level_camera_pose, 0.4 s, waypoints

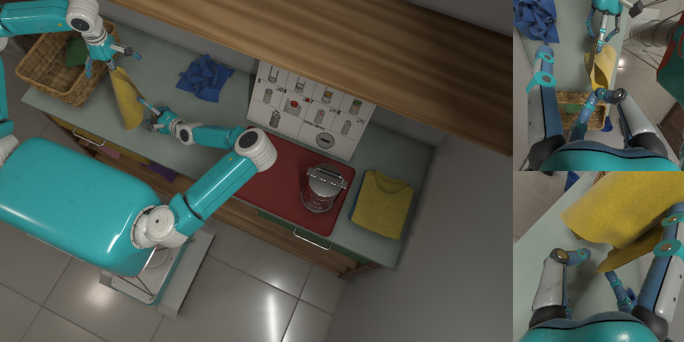R -373 1209 650, -76 41 51, 56 -1 83, 34, tips 0 -24 123, 96 0 108, 0 24 123, -90 0 114. L -427 956 679, -1 100 -1, 41 0 -91, 0, tips 0 2 122, 79 0 121, 0 -6 123, -75 0 122. Base. Camera 1330, 0 94 34, 100 0 0
R407802412424541551556499583034t500500500i500500500m500500500r500500500 L393739420499600499541500409000t500500500i500500500m500500500r500500500 B500500500

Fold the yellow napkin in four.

R407802412424541551556499583027t500505500m500496500r494500495 Lt500476479i501500500m500536466r499500500
